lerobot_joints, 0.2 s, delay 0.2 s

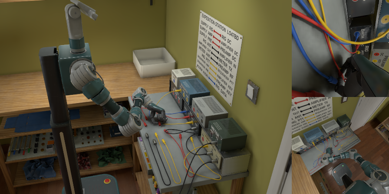R joints 36 13 -74 94 -13 -115 50, 467 -58 2, -7 -67 -74, 99 -11 0, 2, tips 17 35 106, 18 60 108, 6 43 74, -10 40 66, -22 39 59. Torso joints 727. Base. Camera 72 -1411 1031, 19 84 -51, 97 -23 -1
{"j1.pos": 35.9, "j2.pos": 13.4, "j3.pos": -73.7, "j4.pos": 93.9, "j5.pos": -12.9, "j6.pos": -115.0, "j7.pos": 49.6, "grip.pos": 2, "thumb_x.pos": 17.3, "thumb_y.pos": 34.6, "thumb_z.pos": 105.7, "index_x.pos": 18.0, "index_y.pos": 60.4, "index_z.pos": 107.8, "middle_x.pos": 5.9, "middle_y.pos": 43.0, "middle_z.pos": 73.9, "ring_x.pos": -10.0, "ring_y.pos": 40.0, "ring_z.pos": 65.8, "little_x.pos": -21.5, "little_y.pos": 39.1, "little_z.pos": 59.3, "t1.pos": 727.5, "forward.pos": 0.0, "left.pos": 0.0, "turn_left.pos": 0.0}

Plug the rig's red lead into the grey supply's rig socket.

{"j1.pos": 35.1, "j2.pos": 13.1, "j3.pos": -72.5, "j4.pos": 94.3, "j5.pos": -14.1, "j6.pos": -115.2, "j7.pos": 48.3, "grip.pos": 0, "thumb_x.pos": 20.4, "thumb_y.pos": 55.0, "thumb_z.pos": 93.2, "index_x.pos": 23.1, "index_y.pos": 39.1, "index_z.pos": 94.4, "middle_x.pos": 6.0, "middle_y.pos": 43.1, "middle_z.pos": 68.7, "ring_x.pos": -9.9, "ring_y.pos": 40.3, "ring_z.pos": 60.8, "little_x.pos": -20.4, "little_y.pos": 39.1, "little_z.pos": 56.0, "t1.pos": 727.2, "forward.pos": 0.2, "left.pos": 0.0, "turn_left.pos": 0.0}
